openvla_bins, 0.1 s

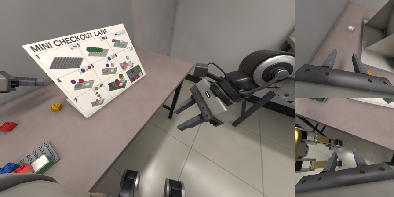R 100 61 310, -59 57 57, -1 -72 70, 48. L -510 -78 460, 40 -10 91, 87 35 -34, 48. Base. Camera 372, 0 -70 -72

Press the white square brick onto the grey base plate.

128 128 128 128 128 128 111 128 128 128 128 128 128 112 125 128 120
